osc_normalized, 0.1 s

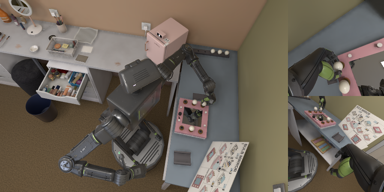R 236 -244 119, -18 20 -96, 65 76 3, 26, tips 15 18 124, 15 75 126, 6 43 74, -10 40 66, -21 39 59. L 324 420 86, -29 -23 -93, -72 -59 37, 29, tips 16 -24 124, 24 -68 125, 6 -67 125, -10 -40 64, -21 -39 57. Base. Camera 406 -414 1441, -31 38 -87, 78 62 0

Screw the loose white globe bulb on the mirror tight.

[0.000, 0.000, 0.000, 0.000, 0.000, 0.000, 0.45, 0.000, 0.000, 0.000, 0.000, 0.000, 0.000, 0.000, 0.000, 0.000, 0.000, 0.000, 0.000, 0.000, 0.000, 0.000, -0.003, -0.007, -0.001, 0.000, 0.003, -0.305, 0.71, 0.000, 0.000, 0.000, -0.001, 0.009, 0.002, 0.000, 0.000, 0.000, 0.000, 0.000, -0.014, 0.003, -0.007, -0.008, 0.000, 0.000, 0.000]
